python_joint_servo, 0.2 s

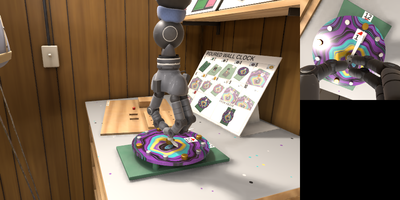R joints 100 44 -123 121 -65 -8 -130, 615 -244 77, 2 -2 -100, 40 -92 2, 4, tips 0 -16 159, 15 13 161, -15 7 159. Torso joints 765. Camera 384 -804 337, 29 92 -27, 95 -30 0
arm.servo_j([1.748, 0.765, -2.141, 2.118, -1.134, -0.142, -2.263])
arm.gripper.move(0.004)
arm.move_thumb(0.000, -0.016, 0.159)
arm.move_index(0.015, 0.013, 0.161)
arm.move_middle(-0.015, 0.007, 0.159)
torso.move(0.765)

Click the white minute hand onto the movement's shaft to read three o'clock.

arm.gripper.move(0.000)
arm.move_thumb(0.000, -0.013, 0.157)
arm.move_index(0.015, 0.007, 0.158)
arm.move_middle(-0.015, 0.008, 0.158)
